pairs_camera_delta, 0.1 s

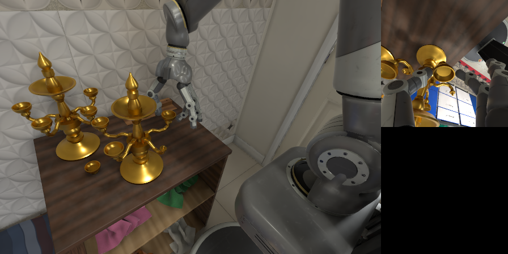R -70 -48 620, -16 89 43, 95 26 -19, 51, tips 0 -39 176, 30 98 175, 0 35 178, -30 94 176. Base. Camera 571, 8 -77 -63

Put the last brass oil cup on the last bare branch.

position x=+0 y=+0 z=+0 grip=+10 thumb thumb_x=+0 thumb_y=-5 thumb_z=+0 index index_x=+0 index_y=+17 index_z=-10 middle middle_x=+0 middle_y=+6 middle_z=+0 ring ring_x=+0 ring_y=+22 ring_z=-12 | base forward=+0 left=+0 turn_left=+0.0
